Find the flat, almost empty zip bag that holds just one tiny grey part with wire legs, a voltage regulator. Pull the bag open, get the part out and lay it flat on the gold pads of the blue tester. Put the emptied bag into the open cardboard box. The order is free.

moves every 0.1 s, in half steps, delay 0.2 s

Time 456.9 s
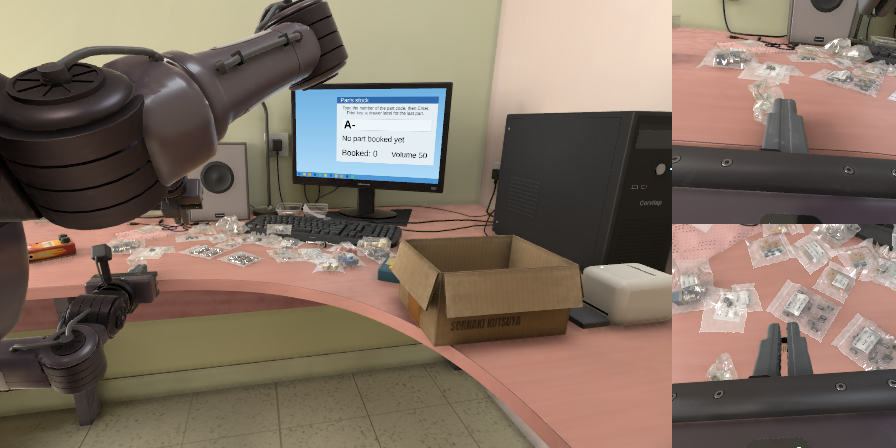C515 R421553453492569572599501511006e490475378 L396577437484503599599499516000e339573343

R599490495498536500500e527500479
R597492495500536500500e524502481
R599492495500534500500e522504480
R597492493500534500500
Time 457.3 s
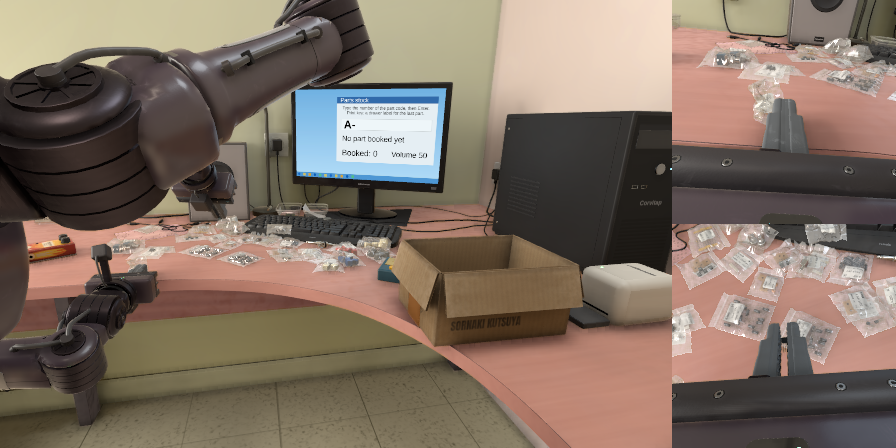C515 R443551452510570571599501484006e497475372 L396577437484503599599499516000e339573343

R597494493498536500500
R599492493498536500500
R599492493500534500500e516504484
R598492491500534498500
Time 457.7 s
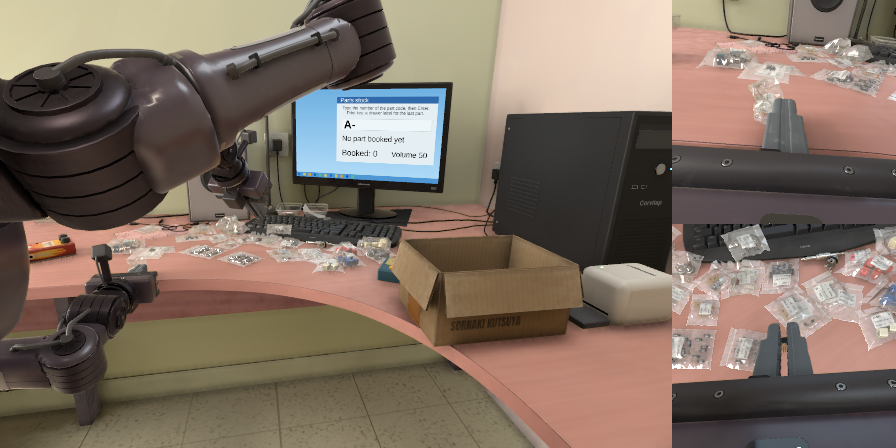C515 R463549452527571566592502461006e503477367 L396577437484503599599499516000e339573343

R598492491498536498500
R595492493498536500500
R595492493500534500500
R596492491500534500500e509504489
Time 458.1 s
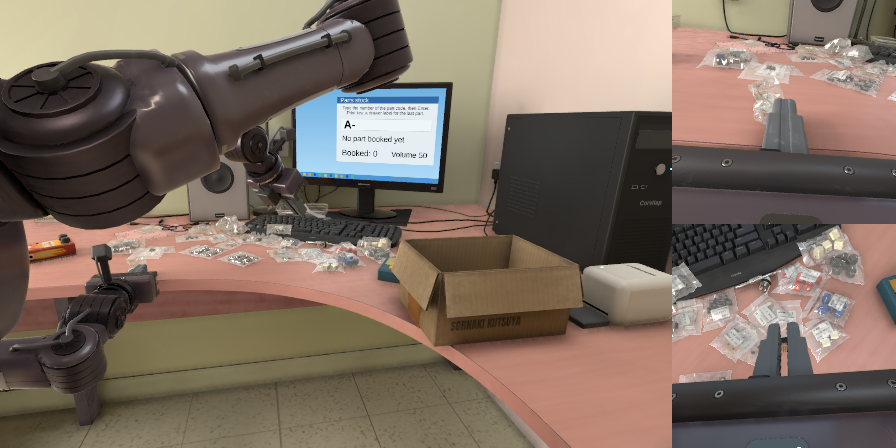C515 R485548450543571555578501438006e506478364 L396577437484503599599499516000e338573343

R598492489500534500500e505502494
R596492491500534500500e502504498
R596492491500536500500e500504502
R588492490498532500500e497504506
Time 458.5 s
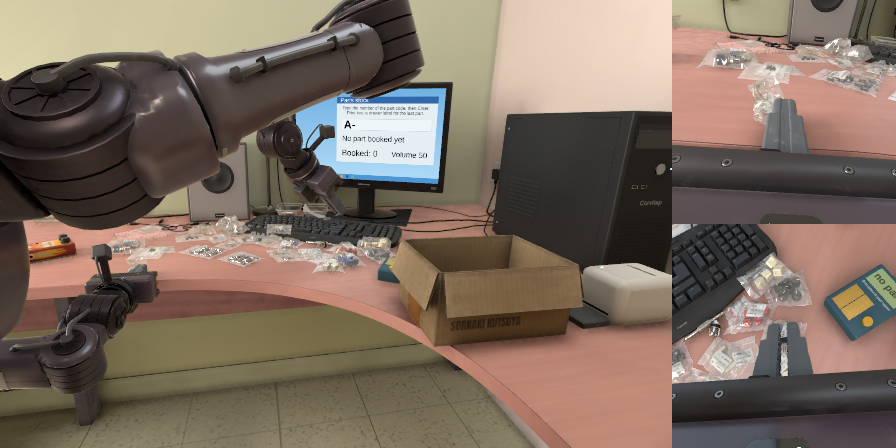C515 R507547449556572542559501419006e508479361 L396577437484503599599499516000e338573343

R551494492498520500500
R515496496500506498500
hold
hold
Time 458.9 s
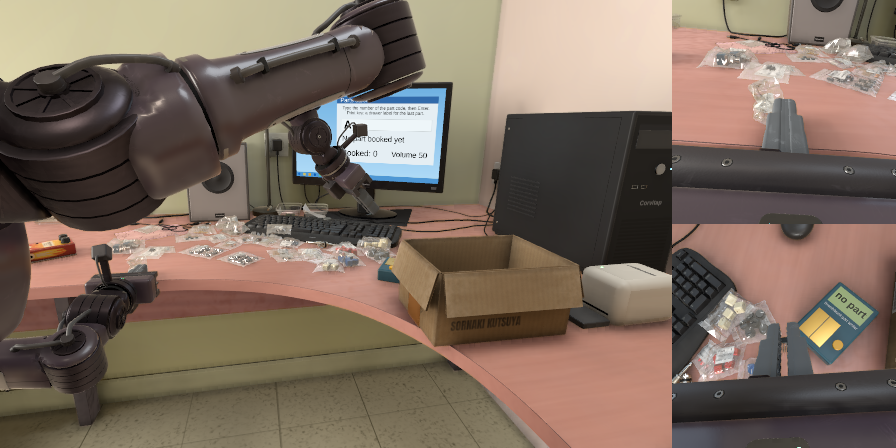C515 R520546448562572532546500411006e508480362 L396577437484503599599499516000e338573343

hold
hold
hold
hold
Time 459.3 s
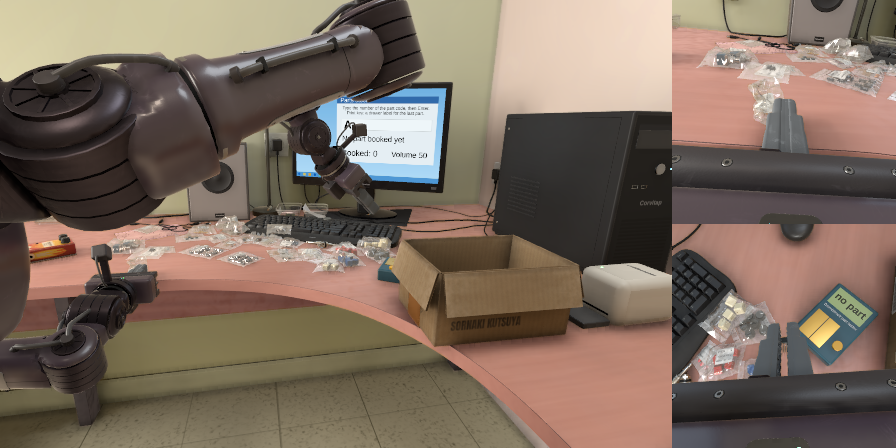C515 R520546448562572532546500411006e508480362 L396577437484503599599499516000e338573343

hold
hold
hold
hold
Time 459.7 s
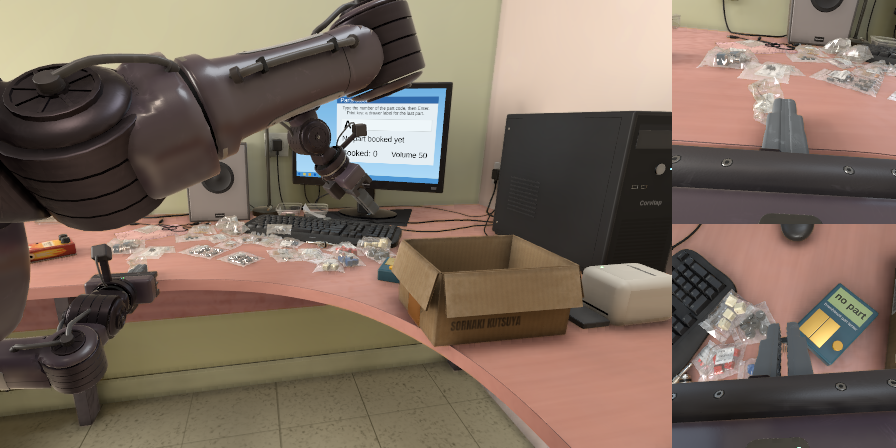C515 R520546448562572532546500411006e508480362 L396577437484503599599499516000e338573343

hold
hold
hold
hold
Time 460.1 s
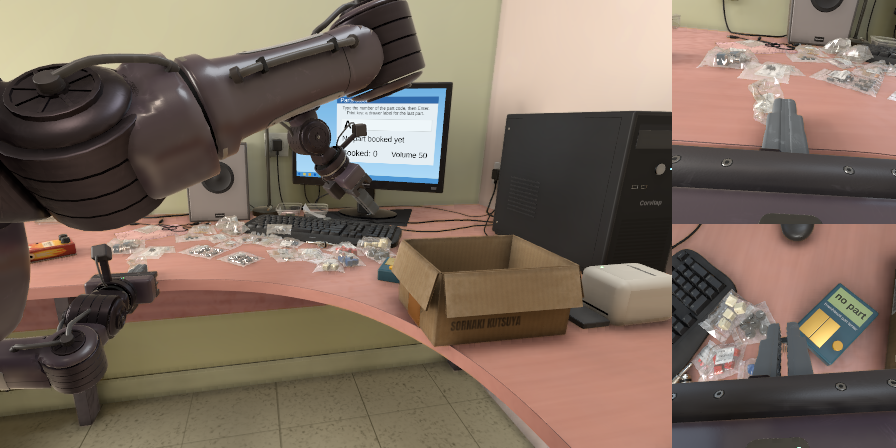C515 R520546448562572532546500411006e508480362 L396577437484503599599499516000e338573343

hold
hold
hold
hold
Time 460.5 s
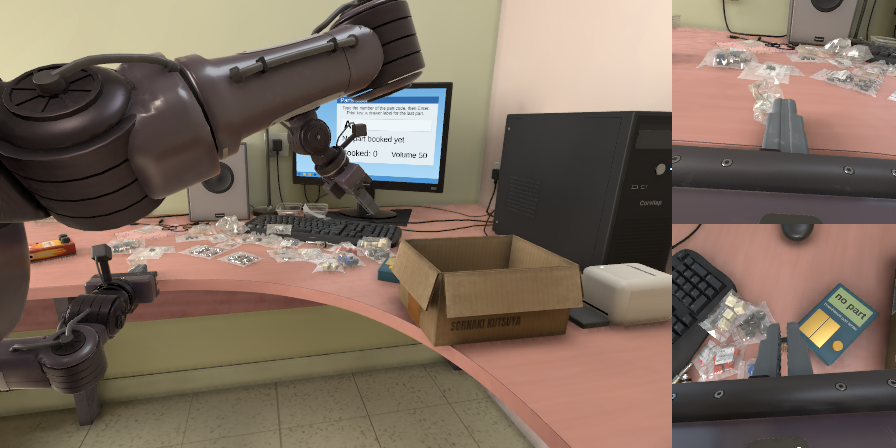C515 R520546448562572532546500411006e508480362 L396577437484503599599499516000e338573343

hold
hold
hold
hold
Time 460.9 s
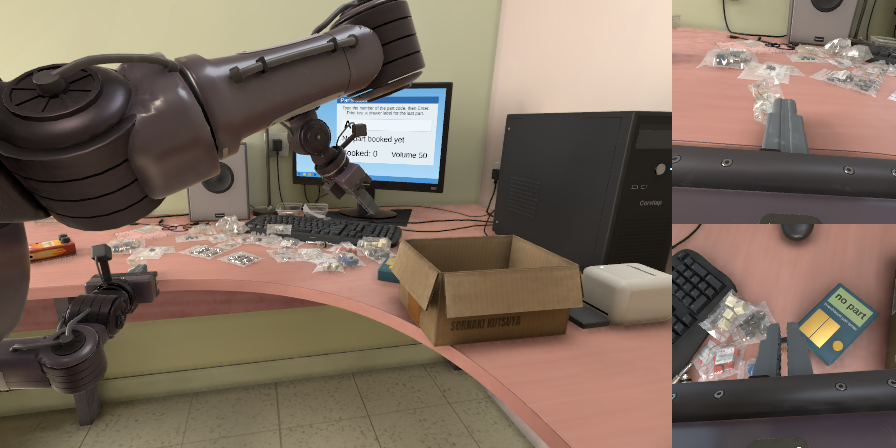C515 R520546448562572532546500411006e508480362 L396577437484503599599499516000e338573343

hold
hold
hold
hold
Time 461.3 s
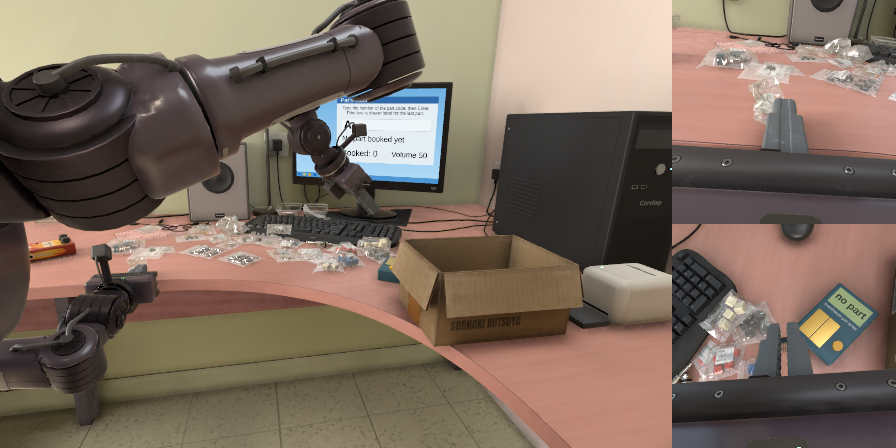C515 R520546448562572532546500411006e508480362 L396577437484503599599499516000e338573343

hold
R526526487500516504500
R553552476499532506500
R557562472499536506500
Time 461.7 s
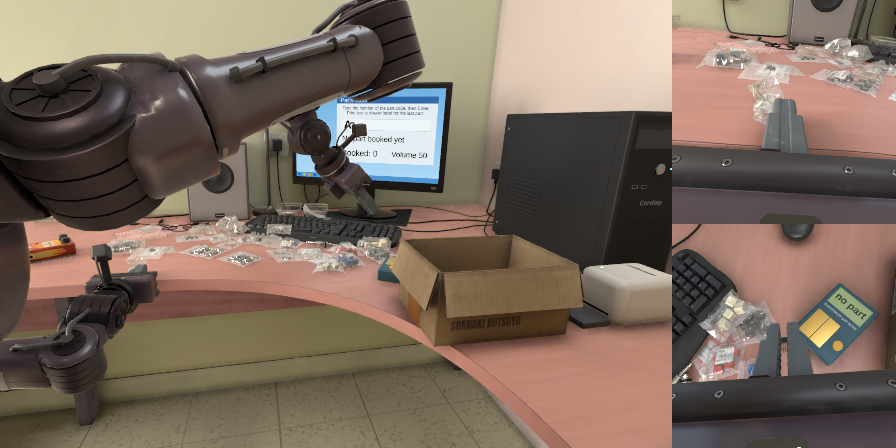C515 R524550446563573526538501408006e508481362 L396577437484503599599499516000e338573343

R549558475497534506500
R534550482498524504500
R522544486500514502500
R515540490502508502500
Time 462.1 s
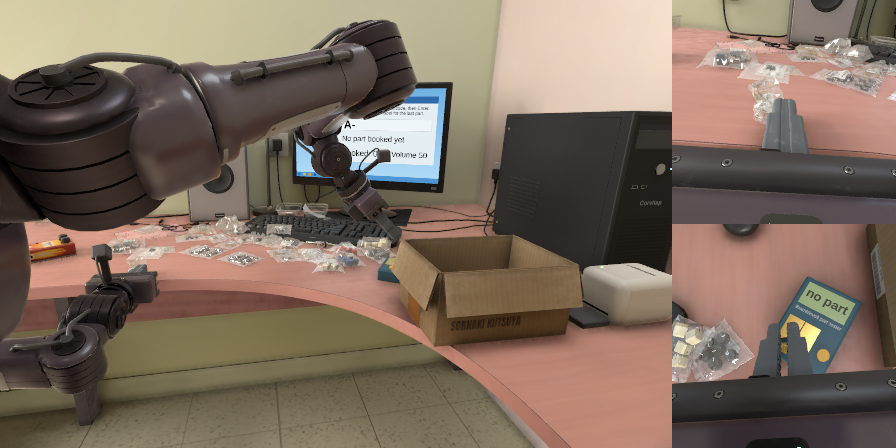C515 R533562442564576512518500402006e507486367 L396577437484503599599499516000e338573343

R511536493500508502500
R502522496
hold
hold
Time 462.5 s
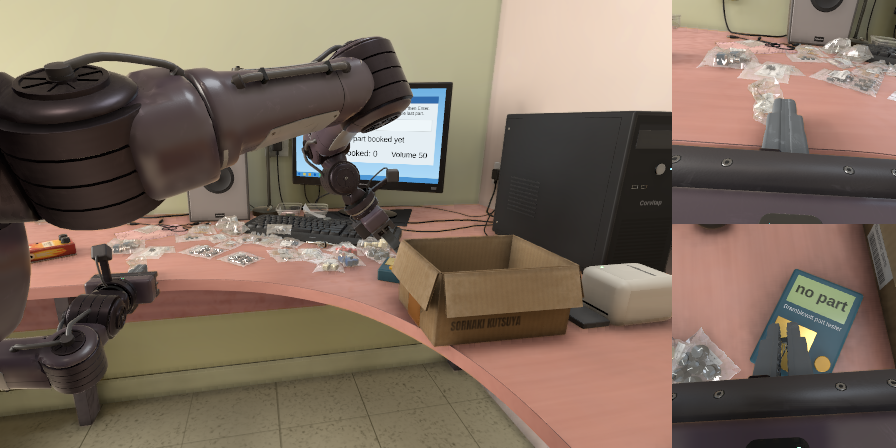C515 R536570441564576508512500401006e506489369 L396577437484503599599499516000e338573343

hold
hold
hold
R500502498
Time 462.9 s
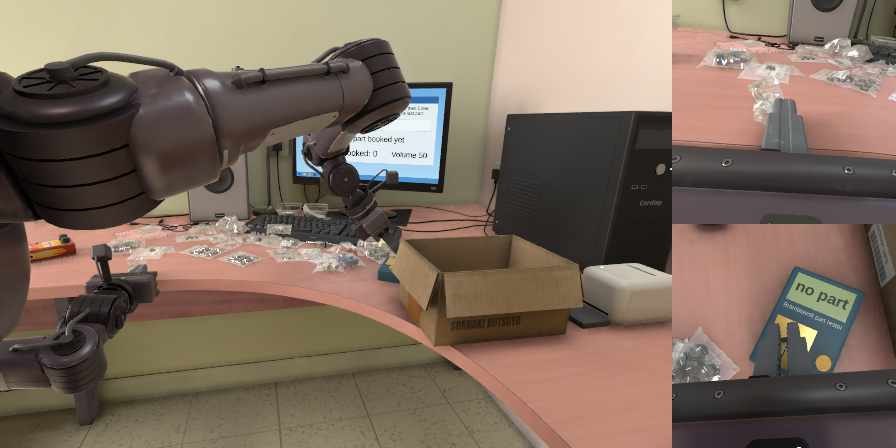C515 R536570441564576508513500401006e506489369 L396577437484503599599499516000e338573343

R500508498
R500508498
R498504498e493496507
hold
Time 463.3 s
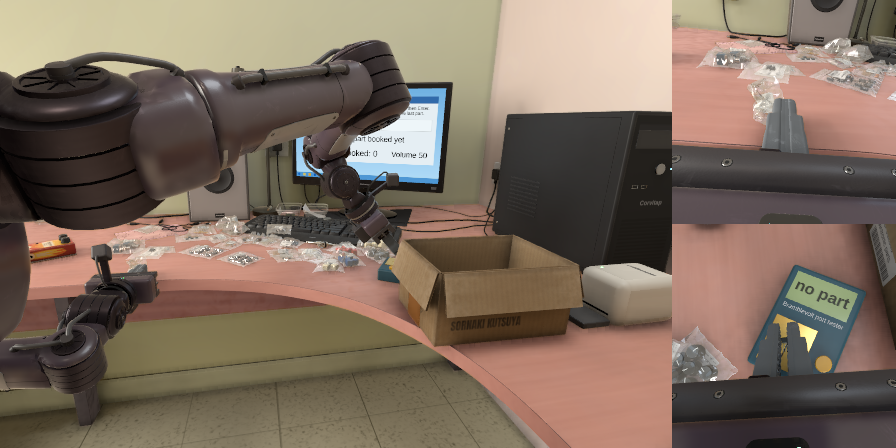C515 R536571441564576508513500401006e506489369 L396577437484503599599499516000e338573343

hold
hold
R498502498500500500510
R498500498500500500509
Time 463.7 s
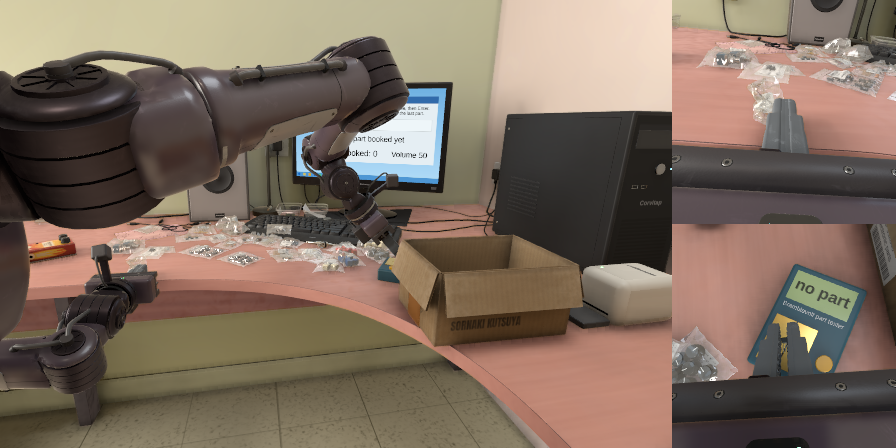C515 R536571441564576508513500401006e505488369 L396577437484503599599499516000e338573343

hold
hold
hold
hold
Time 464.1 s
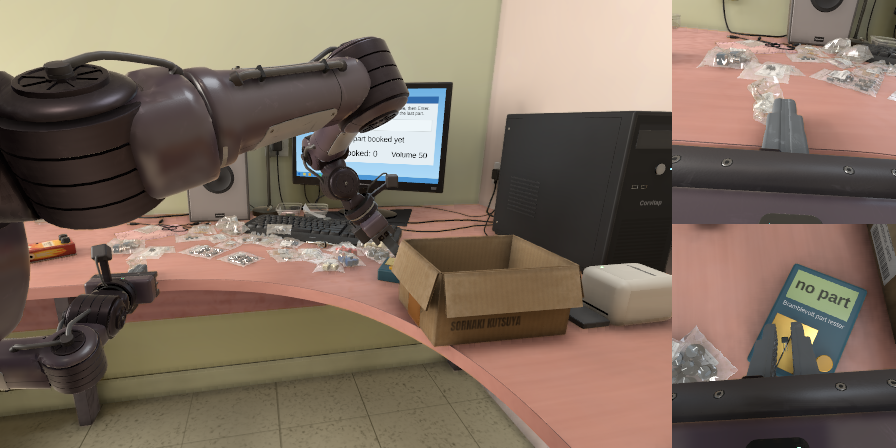C515 R536572441564576508513500401015e505488370 L396577437484503599599499516000e338573343

hold
hold
hold
R498486498
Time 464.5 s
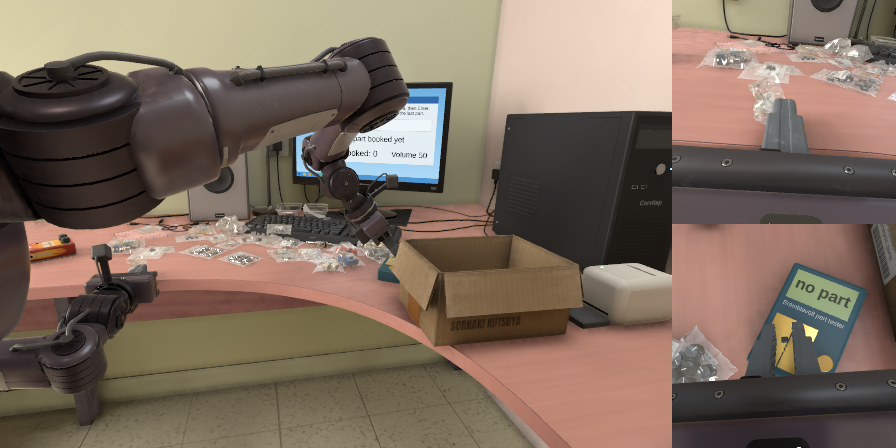C515 R536572441564576508513500401015e505488369 L396577437484503599599499516000e338573343

R494472499500500500505
R486452502500494496500
R479432506503488490500
R483444504503488492500
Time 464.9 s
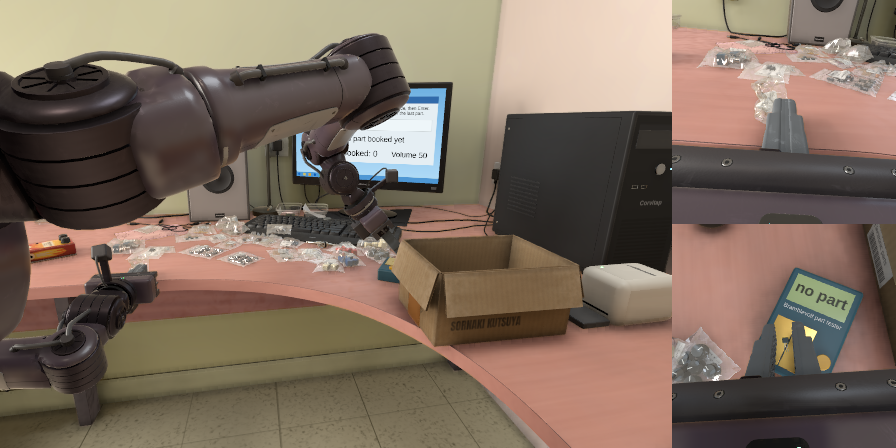C515 R535566441565575510515500401015e506486368 L396577437484503599599499516000e338573343

R492476499
R498496498
hold
hold
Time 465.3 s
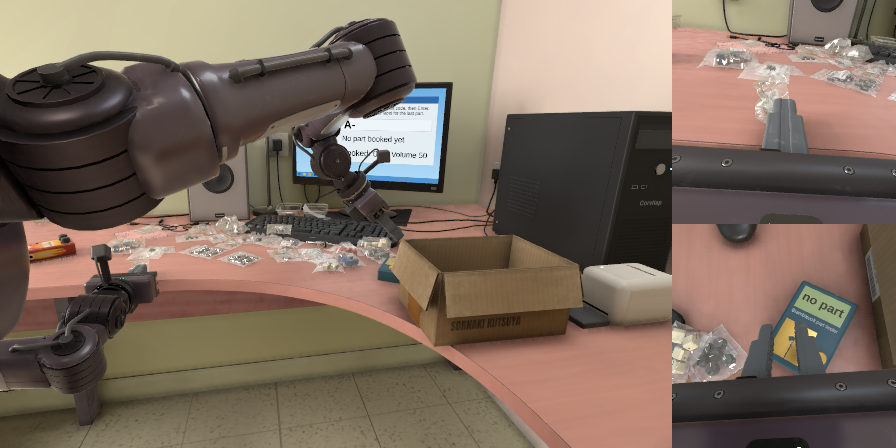C515 R533559442567573514520501402020e507484366 L396577437484503599599499516000e338573343

hold
hold
hold
hold
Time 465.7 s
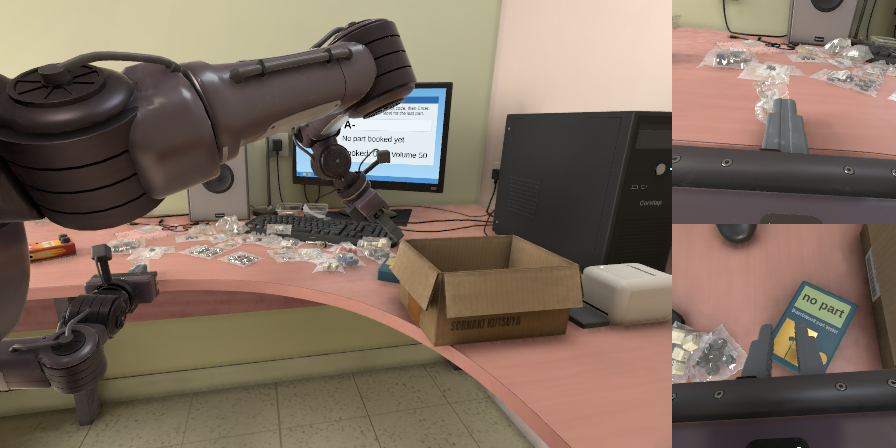C515 R533559442567573514520501402020e507484366 L396577437484503599599499516000e338573343

hold
hold
hold
hold
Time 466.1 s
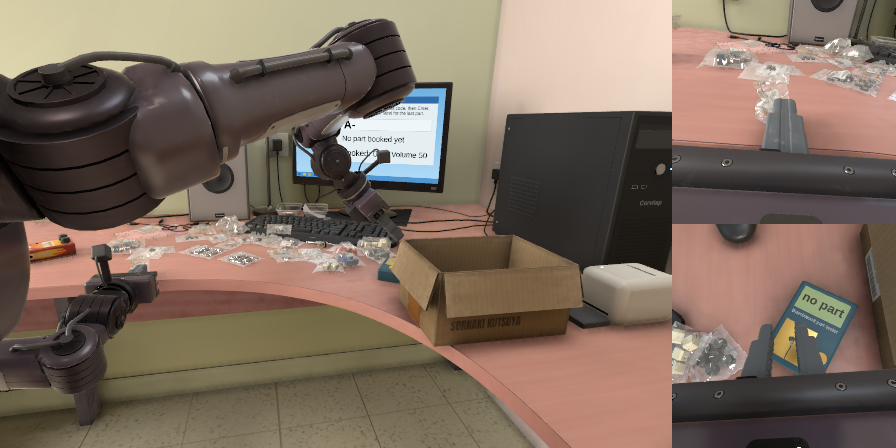C515 R533559442567573514520501402020e507484366 L396577437484503599599499516000e338573343

hold
hold
hold
hold
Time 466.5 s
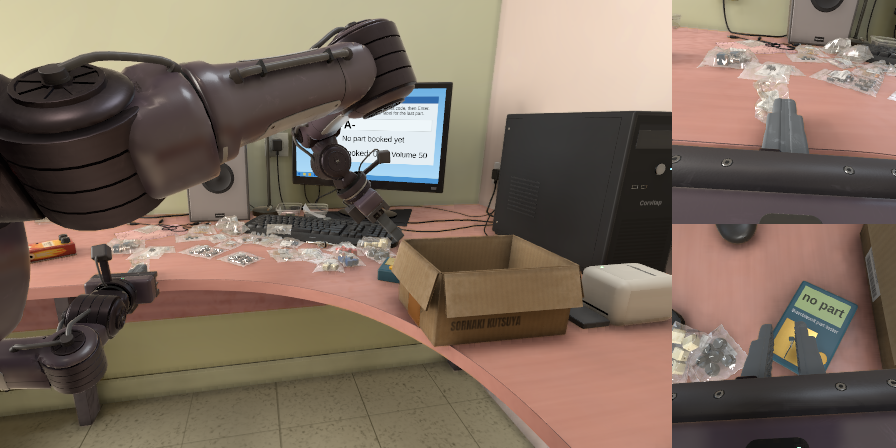C515 R533559442567573514520501402020e507484366 L396577437484503599599499516000e338573343

hold
hold
hold
hold
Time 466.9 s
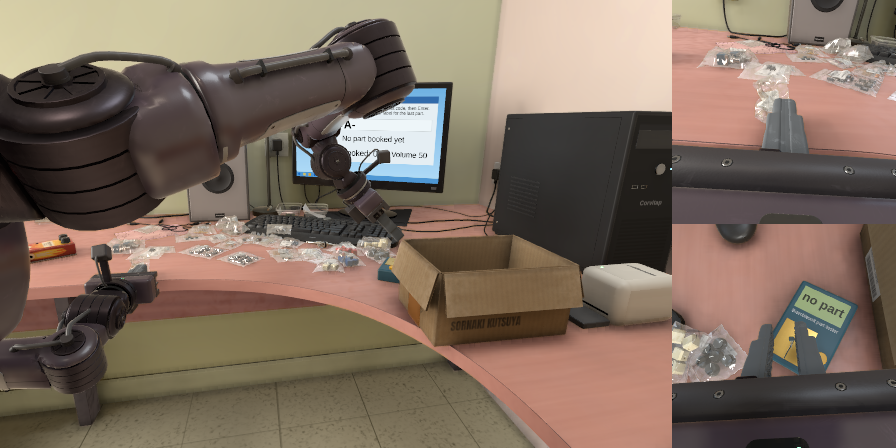C515 R533559442567573514520501402020e507484366 L396577437484503599599499516000e338573343

hold
hold
hold
hold
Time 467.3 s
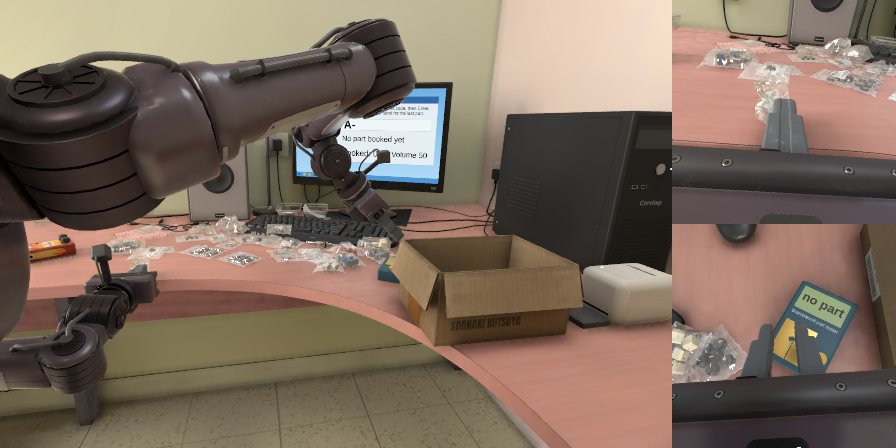C515 R533559442567573514520501402020e507484366 L396577437484503599599499516000e338573343

hold
hold
hold
hold
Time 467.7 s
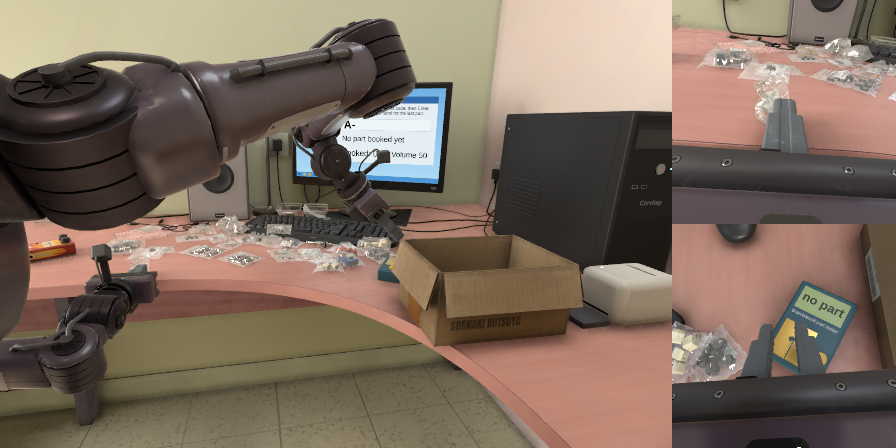C515 R533559442567573514520501402020e507484366 L396577437484503599599499516000e338573343

hold
hold
hold
hold
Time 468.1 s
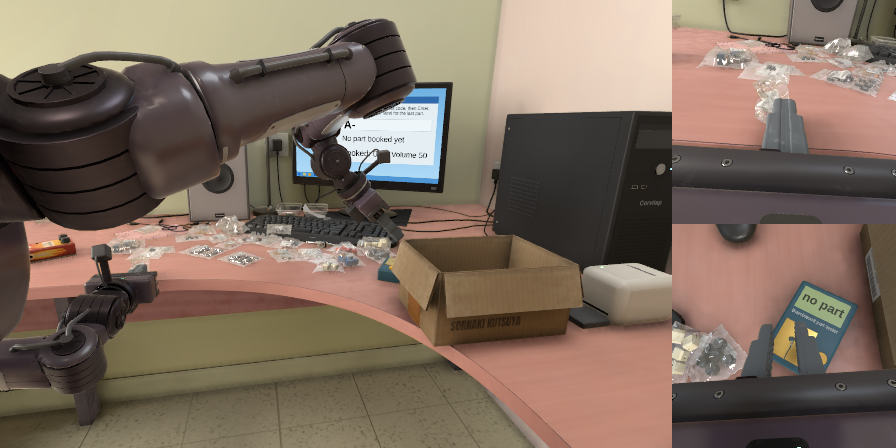C515 R533559442567573514520501402020e507484366 L396577437484503599599499516000e338573343

hold
hold
R459486503500486496532
R420472509501470494500e499482492
